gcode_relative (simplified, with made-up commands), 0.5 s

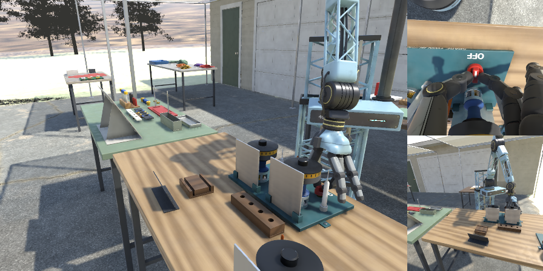R 574 -57 918, 15 -7 -99, 66 75 5, 8, tips 0 -16 175, 30 107 171, 0 15 177, -30 94 176. Base. Camera 1430 -121 1362, -88 -34 -33, -36 93 -3

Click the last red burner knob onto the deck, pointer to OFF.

G91 G1 X-0.1 Y-0.9 Z-10.0 A0.0 B0.0 C0.0 S0.0
